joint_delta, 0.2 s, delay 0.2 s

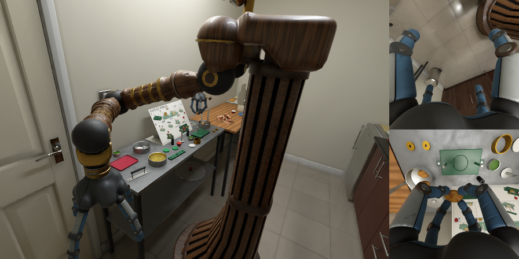R joints 98 100 -120 110 90 -58 -21, 407 -674 197, 0 1 -100, 87 50 0, 35, tips 0 -28 178, 26 0 178, 0 26 178, -26 0 178. L joints -6 71 99 133 -70 -97 -37, 289 586 240, 0 0 -100, 0 -100 0, 195, tips 0 110 179, 110 0 179, 0 -110 179, -110 0 179. Torso joints 505. Base. Camera -58 900 731, 27 -88 -40, -94 -32 6

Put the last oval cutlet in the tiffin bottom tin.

R526496517388559474361498t500500500i499500499m500498499r502500499 L500500499500499500500500 B500500500
